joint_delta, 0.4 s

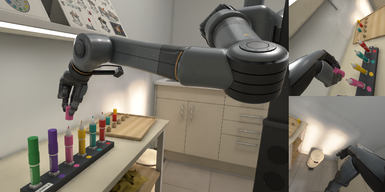R joints 48 146 -79 130 -49 22 159, 380 -424 282, 0 -1 -100, 100 -1 0, 96, tips 17 -13 122, 29 106 123, 6 107 125, -18 107 121. L joints -50 49 43 130 70 -52 -21, 350 541 196, 16 18 -97, -97 22 -12, 13, tips 17 -33 123, 25 -63 124, 6 -63 124, -14 -43 56. Torso joints 686. Base. Camera -230 814 358, 69 -70 -18, -71 -71 4

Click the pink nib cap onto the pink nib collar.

R502502500500501502499500 L497488502491506498481487t503477491i499512496m500511495r500500500 T499 B500500500
